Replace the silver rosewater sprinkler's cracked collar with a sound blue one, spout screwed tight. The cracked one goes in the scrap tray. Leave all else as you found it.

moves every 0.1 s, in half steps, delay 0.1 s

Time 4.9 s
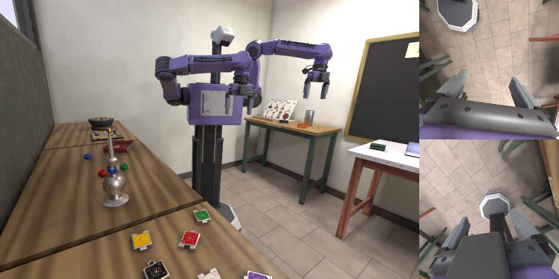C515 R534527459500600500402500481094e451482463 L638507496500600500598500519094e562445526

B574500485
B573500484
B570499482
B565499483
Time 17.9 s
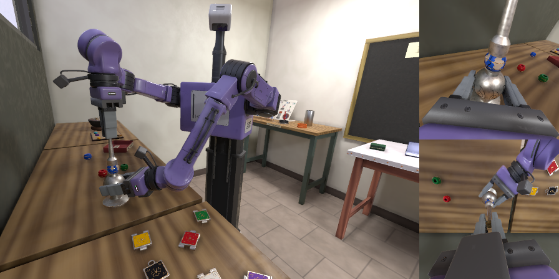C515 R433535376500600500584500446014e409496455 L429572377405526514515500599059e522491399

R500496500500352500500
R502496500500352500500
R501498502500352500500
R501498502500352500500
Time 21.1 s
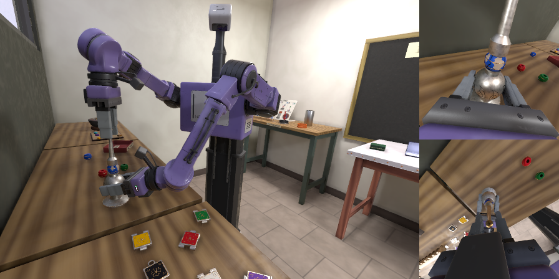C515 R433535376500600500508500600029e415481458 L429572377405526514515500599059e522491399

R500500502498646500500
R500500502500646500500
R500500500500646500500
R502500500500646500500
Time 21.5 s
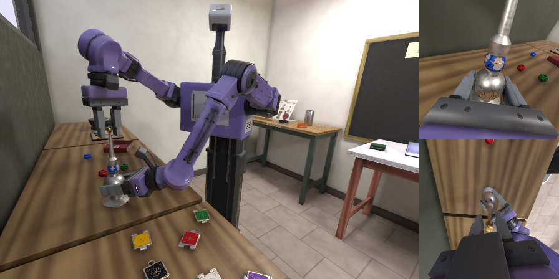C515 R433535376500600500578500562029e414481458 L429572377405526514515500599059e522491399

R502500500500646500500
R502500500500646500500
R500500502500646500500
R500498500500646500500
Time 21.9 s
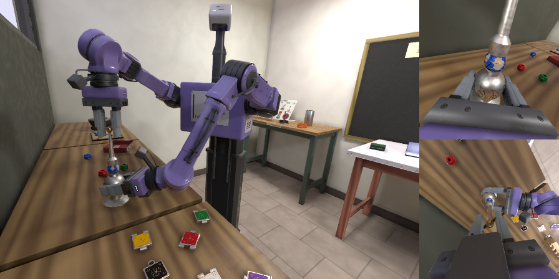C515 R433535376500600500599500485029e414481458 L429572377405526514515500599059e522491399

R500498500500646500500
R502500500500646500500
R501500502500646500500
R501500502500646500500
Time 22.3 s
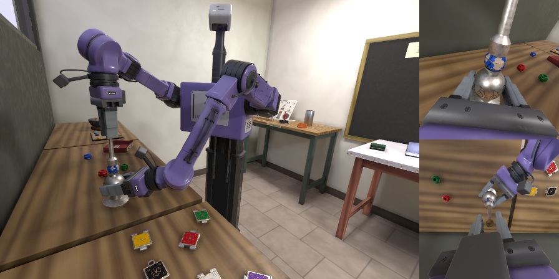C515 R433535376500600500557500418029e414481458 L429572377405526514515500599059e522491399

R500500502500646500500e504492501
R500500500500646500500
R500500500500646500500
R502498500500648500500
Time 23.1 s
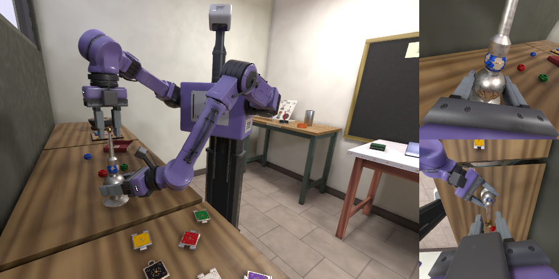C515 R433535376500600500414500449029e414481458 L429572377405526514515500599059e522491399

R502500500500640500500
R502500500500600500500
R500498502500556500500
R500498502
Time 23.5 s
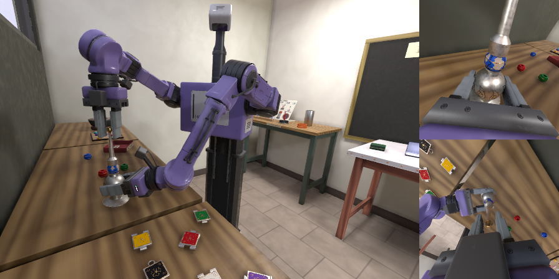C515 R433535376500600500400500510029e414481458 L429572377405526514515500599059e522491399

hold
hold
hold
R502500500500494500470
R502498500500486500500
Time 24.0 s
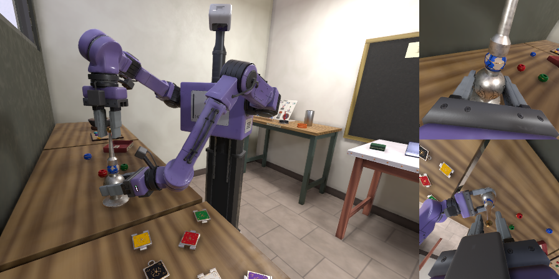C515 R433535376500600500401500512021e414481458 L429572377405526514515500599059e522491399

R502498500500468500500
R500498500500448500500
R500498500500414500500
R500496500500386500500
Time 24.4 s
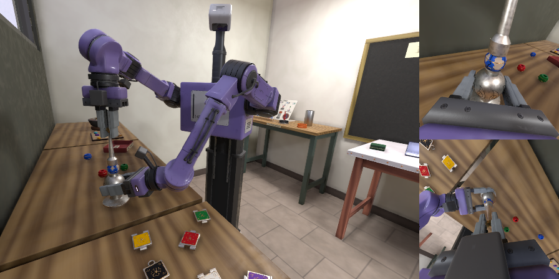C515 R433535376500600500401500486014e414481458 L429572377404526514515500599059e522491399

R501496502500366500500
R501496502500358500500
R501496502500356500500
R502496500502354500500
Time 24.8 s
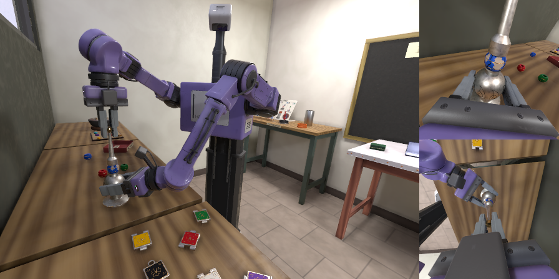C515 R433535376500600499438499422014e414481458 L429572377404526514515500599059e522491399

R502498500502354500500
R502498500502354500500
R500498502502354500500
R500496502502354500500
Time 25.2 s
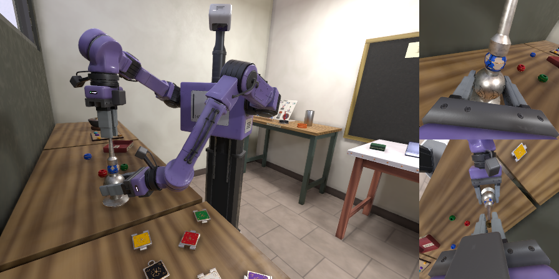C515 R433535376500600499515500401014e414481458 L429572377404526514515500599059e522491399

R500496502502354500500
R500496502502354500500
R501498502500354500500
R501498502500354500500
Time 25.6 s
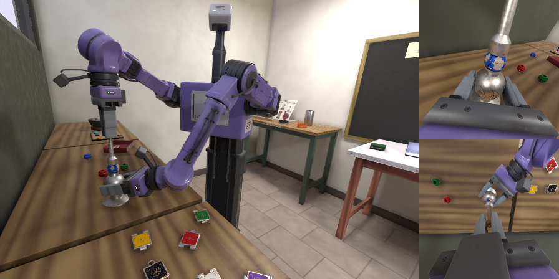C515 R433535376500600500582500443014e414481458 L429572377404526514515500599059e522491399

R500498502500354500500
R500496502500354502500
R500496502500354502500
R500496500500354502500
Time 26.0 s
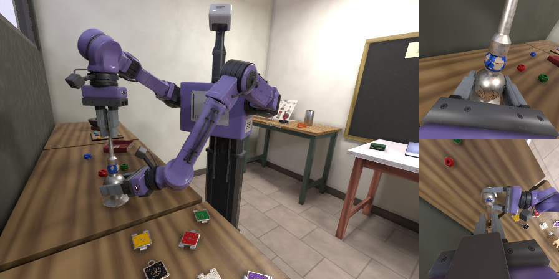C515 R433535376500600500598500521014e414481458 L429572377404526514515501599059e522491399

R500496500500354502500
R500496500500354502500
R500498502500354500500
R500498502500354500500
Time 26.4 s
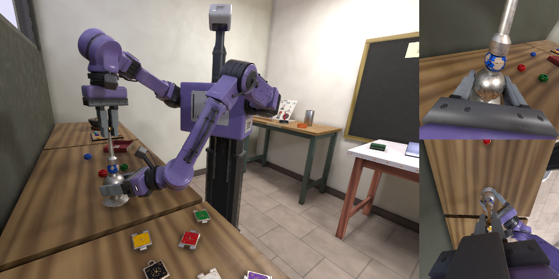C515 R433535376500600500551500586014e414481458 L429572377404526514515500599059e522491399

R500496502500354500500
R500496500500354502500
R502496500500354502500
R502496500500354502500
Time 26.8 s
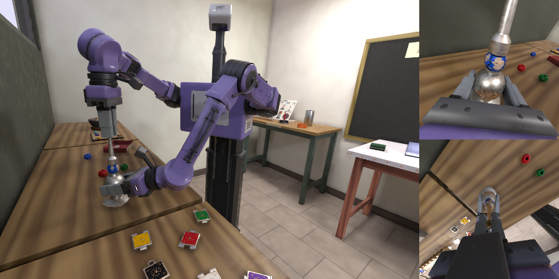C515 R433535376500600500472500596014e414481458 L429572377405526514515500599059e522491399

R500496500500354500500
R500496502500362500500
R500498502500400500500
R500498502500444500500
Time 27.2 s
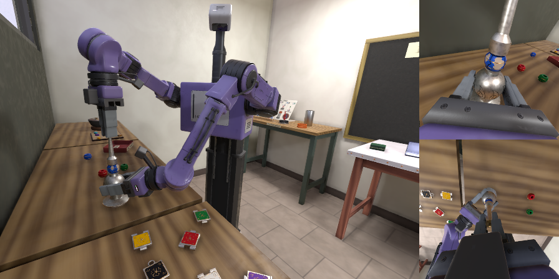C515 R433535376500600500414500551014e414481458 L429572377405526514515500599059e522491399

hold
hold
hold
hold
R502496500500506502515
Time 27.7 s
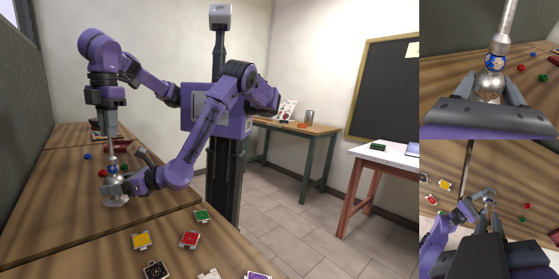C515 R433535376500600500409501542014e414481458 L429572377405526514515500599059e522491399

R502496500500514502500
R502498500500532500500
R500500502500552500500
R500500502500586500500
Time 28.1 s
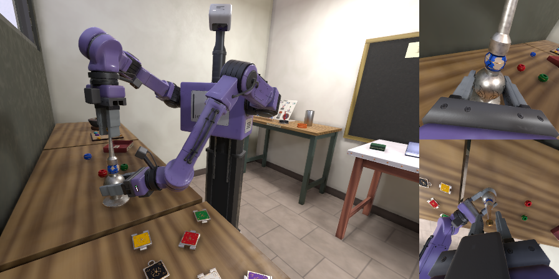C515 R433534376500600500416500555029e414481458 L429572377404526514515500599059e522491399

R500500502500614500500
R502500500500634500500
R502500500500642500500
R502500500500646500500
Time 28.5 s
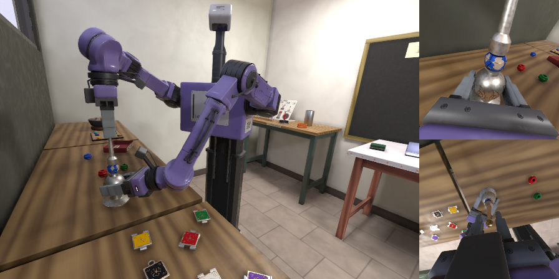C515 R433534376500600500469500595029e414481458 L429572377404526514515500599059e522491399

R500500500500646500500
R500500500500646500500
R500500502498646500500
R500500502498646500500e501492502
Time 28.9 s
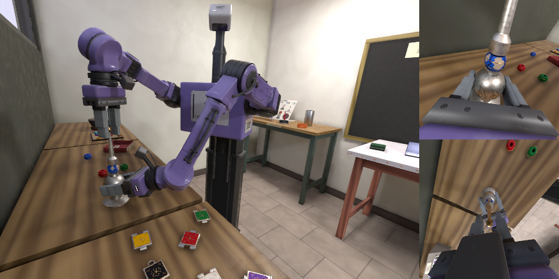C515 R433534376500600500549500587029e414481458 L429572377405526514515500599059e522491399

R500500502498646500500
R500500500500646500500
R502500500500646500500
R502500500500646500500
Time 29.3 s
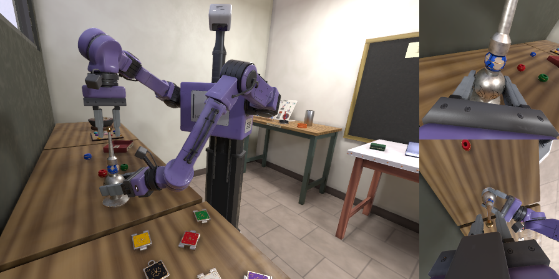C515 R433535376500600500597500524029e415480458 L429572377405526514515500599059e522491399

R502500500500646500500
R500498502500646500500
R500498502500646500500
R500498502500646500500
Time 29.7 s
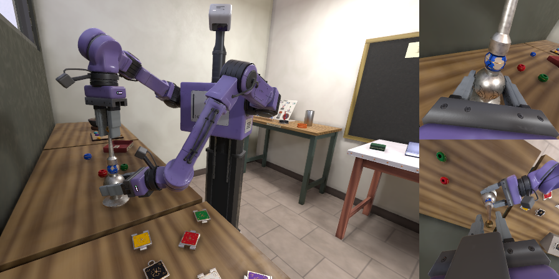C515 R433535376500600500584500446029e415480458 L429572377405526514515500599059e522491399

R500500500500646500500
R500500500500646500500
R500500500500646500500
R502500500500646500500
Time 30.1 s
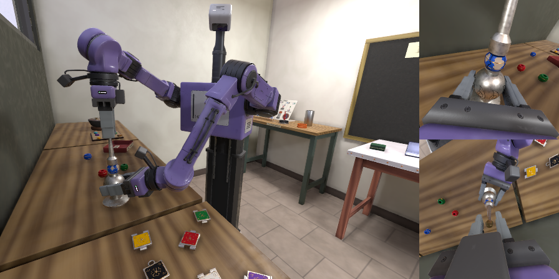C515 R433535376500600500518500402029e414480458 L429572377405526514515500599059e522491399

R501500502500646500500
R501500502500646500500
R500500502500646500500
R500500500500646500500
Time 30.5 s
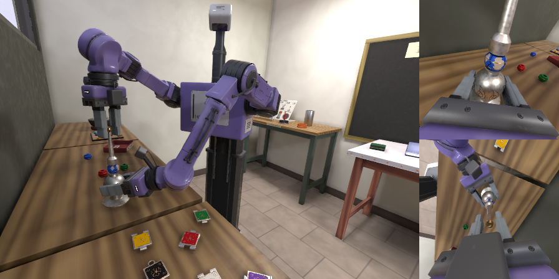C515 R433535376500600500440500420029e414481458 L429572377405526514515500599059e522491399

R500500500500646500500
R502500500500646500500
R502500500500638500500
R501500502500600500500
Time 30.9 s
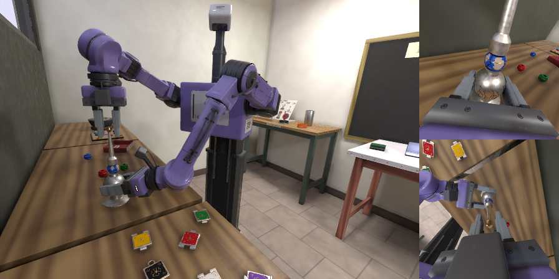C515 R433535376500600500401500488029e414481458 L429572377405526514515500599059e522491399

R500500502500556500500
hold
hold
R502498500
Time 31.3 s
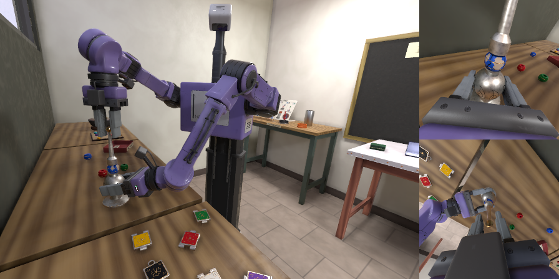C515 R433535376500600500401500513029e414481458 L429572377405526514515500599059e522491399

hold
R502498500500496500470
R502498500500490500500
R500498500500478500500
R500496500500460500500
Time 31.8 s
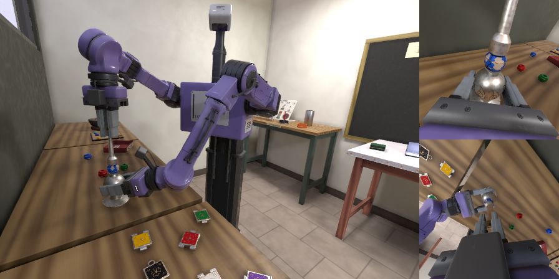C515 R433535376500600500400500508014e414481458 L429572377404526514515500599059e522491399

R500496502500432500500
R501496502500400500500
R501494502500374500500
R502494500500360500500
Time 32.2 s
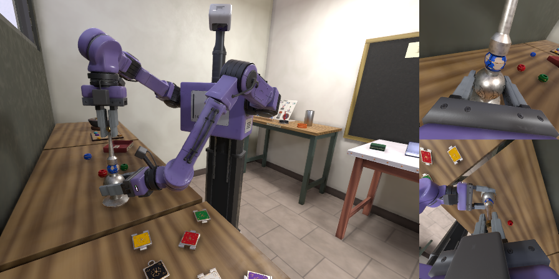C515 R433535376500600500408500462014e414481458 L429572377404526514515500599059e522491399

R502494500500356500500
R502494500500354500500
R502496500500354500500
R500496502500354500500
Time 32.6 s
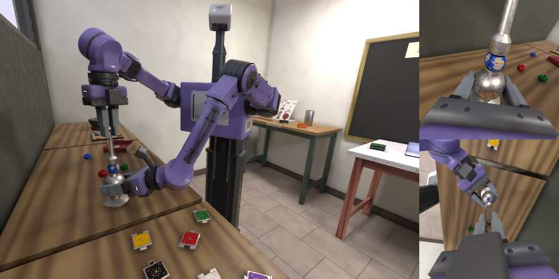C515 R433534376500600500464500407014e414481458 L429572377404526514515500599059e522491399

R500496502500354500500
R500496502500354500500
R500494502500354500500
R502494500500354500500
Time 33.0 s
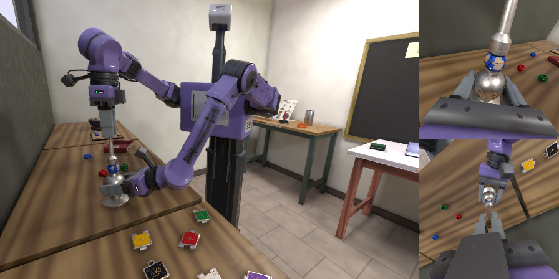C515 R433534376500600500544500410014e414481458 L429572377404526514515500599059e522491399

R502494500500354500500
R502496500500354502500
R500496502500354500500
R500496502500354500500
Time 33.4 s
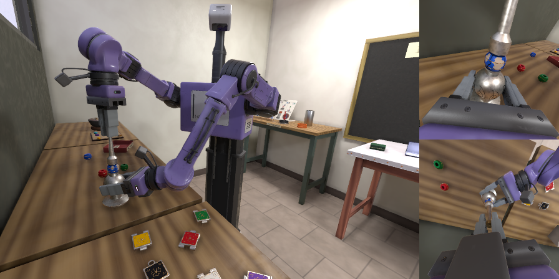C515 R433534376500600500595500470014e414481458 L429572377404526514515500599059e522491399

R500496502500354500500
R500494502500354502500
R502494500500354502500
R500494500500354500500
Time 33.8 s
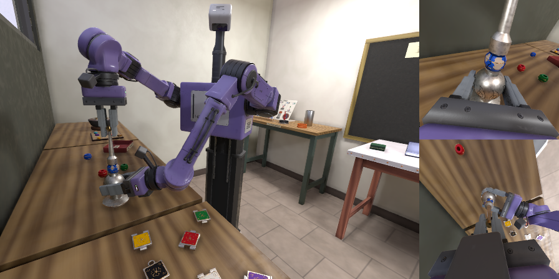C515 R433534376500600500587500549014e414481458 L429572377404526514515501599059e522491399

R500496500500354500500
R500496500500354500500
R500496502500354500500
R500496502500354500500
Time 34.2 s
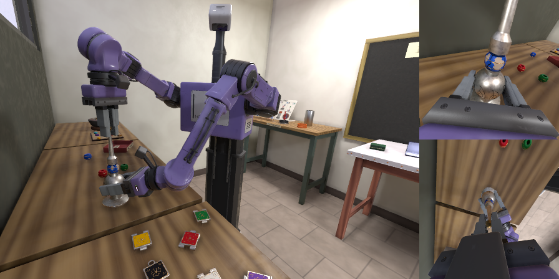C515 R433534376500600500523500597014e414481458 L429572377404526514515500599059e522491399

R501494502500354500500
R502494500500354500500
R502494500500354500500
R500496500500354500500
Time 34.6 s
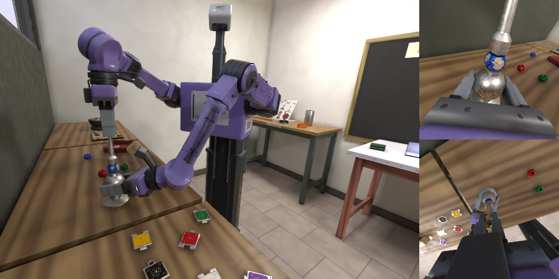C515 R433534376500600500445500584014e414481458 L429572377404526514515500599059e522491399

R500496502500378500500
R500496502500422500500
hold
R502494500500488500500
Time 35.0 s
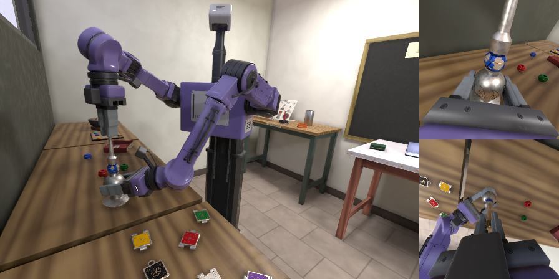C515 R433534376500600500410500544014e414481458 L429572377404526514515500599059e522491399

hold
R502496500
R500496502500502500515
R500496502500506500500
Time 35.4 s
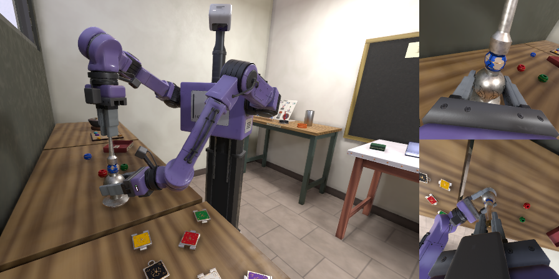C515 R433534376500600500409500542020e414481458 L429572377404526514515500599059e522491399

R500496502500514500500
R500500500500532500500
R500500500500552500500
R502500500500586500500
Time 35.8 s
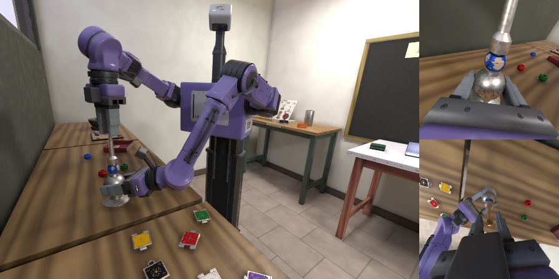C515 R433534376500600500416500555029e414480458 L429572377404526514515500599059e522491399

R501500502500614500500
R501502502500634500500
R500502502500642500500
R500500500500646500500
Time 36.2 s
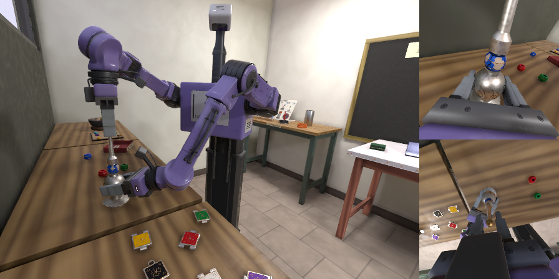C515 R433534376500600500469500595029e414481458 L429572377405526514515500599059e522491399

R500500500500646500500
R502500500500646500500e503494503
R502500500500646500500
R501500502500646500500
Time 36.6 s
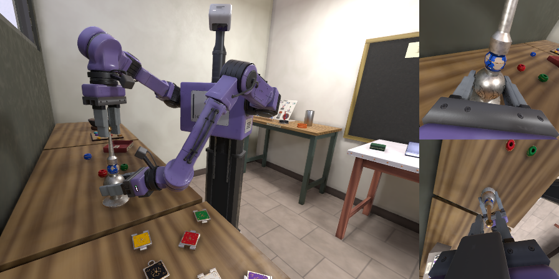C515 R433534376500600500549500587029e415480458 L429572377405526514515500599059e522491399

R500500500500646502500
R500500502500646502500
R500500500500646502500
R500500500498646500500
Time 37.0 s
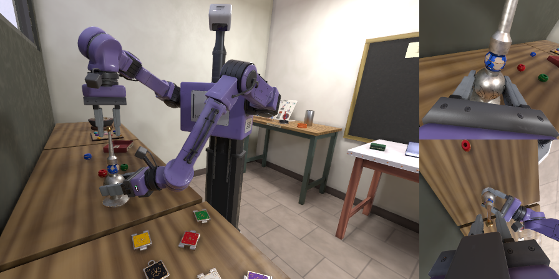C515 R433534376500600500597500524029e415480458 L429572377405526514515500599059e522491399

R500500500498646500500
R500500502498646500500
R500500502500646500500
R501500502500646500500
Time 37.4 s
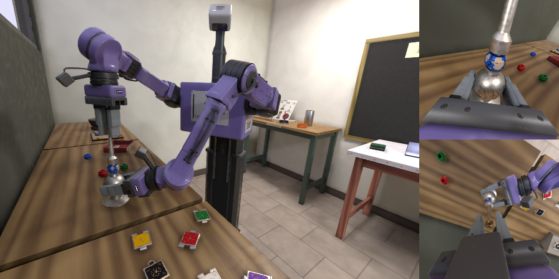C515 R433534376500600500584500445029e414480458 L429572377405526514515500599059e522491399

R502500500500646500500
R502500500500646500500
R500500500500646500500
R500500500500646500500
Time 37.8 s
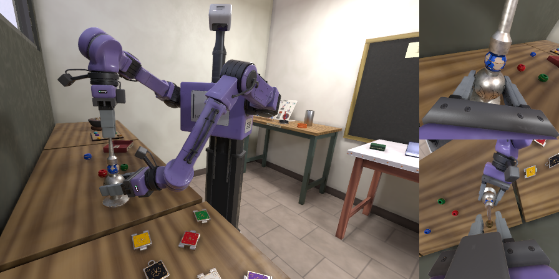C515 R433534376500600500517500402029e414481458 L429572377405526514515500599059e522491399

R500500502500646500500
R501500502500646500500
R501500502500646500500
R502500500500646500500
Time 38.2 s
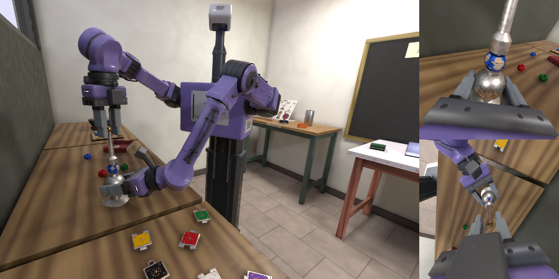C515 R433534376500600500440500420029e414481458 L429572377405526514515500599059e522491399

R502500500500646500500
R500500500500646500500
R500500502500638500500
R500500502500602500500
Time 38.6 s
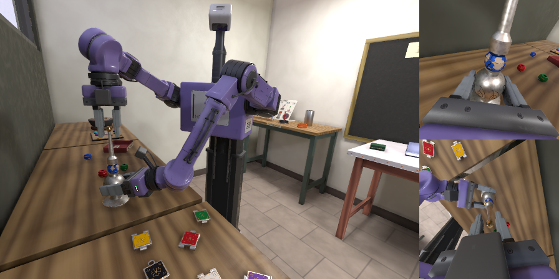C515 R433534376500600500401500489029e414481458 L429572377405526514515500599059e522491399

hold
hold
hold
hold
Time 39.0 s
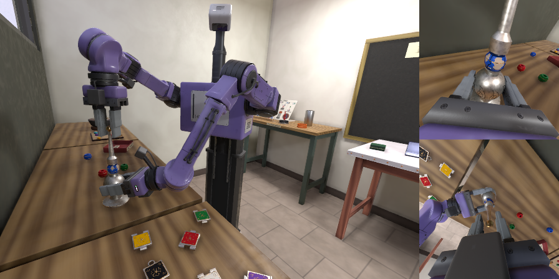C515 R433535376500600500401500514029e414481458 L429572377405526514515500599059e522491399

hold
R500498500500494500470
R500496500500486500500
R500496500500468500500
R500496500500448500500
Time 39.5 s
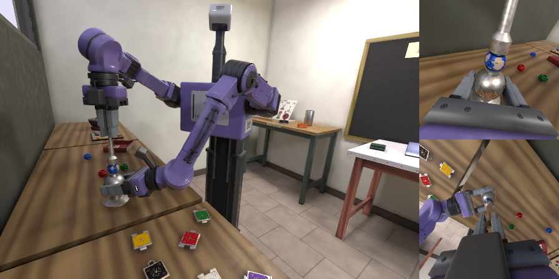C515 R433534376500600500400500509014e414481458 L429572377404526514515500599059e522491399

R500494502500414500500
R500494502500386500500
R501494502500366500500
R502494500500358500500
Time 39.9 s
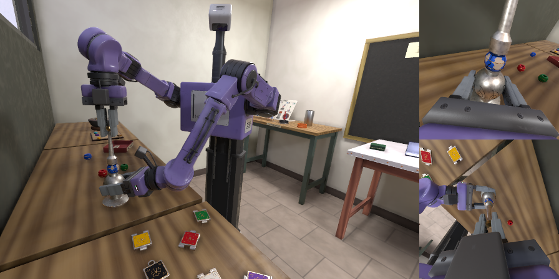C515 R433534376500600500407500462014e414481458 L429572377404526514515500599059e522491399

R502494500500356500500
R502494500500354500500
R500494502500354500500
R500494502500354500500
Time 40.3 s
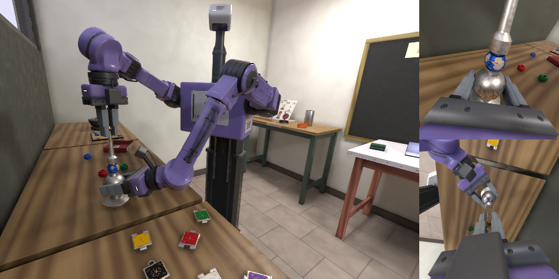C515 R433534376500600500463500407014e414481458 L429572377404526514515500599059e522491399

R500494502500354500500
R501496502502354500500
R502496500502354500500
R502496500502354500500
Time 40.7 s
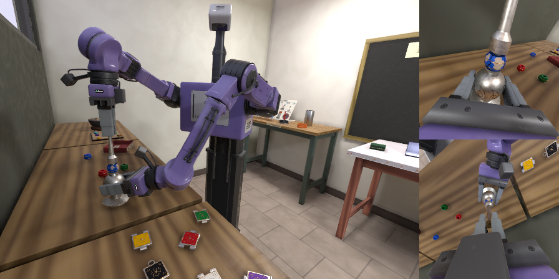C515 R433534376500600499543500410014e414481458 L429572377404526514515500599059e522491399

R500494502502354500500
R500494502500354500500
R500496502500354500500
R501500502500354500500
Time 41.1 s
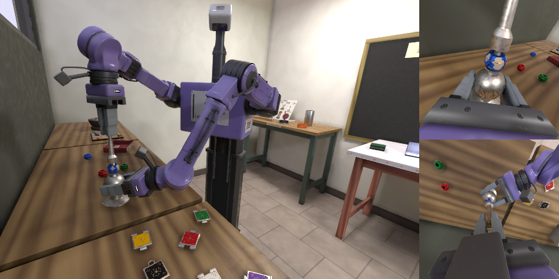C515 R433533376500600500595500470015e414480458 L429572377404526514515500599059e522491399

R502500500500354500500
R500498500500354500500
R500498500500354500500
R500498502500354500500
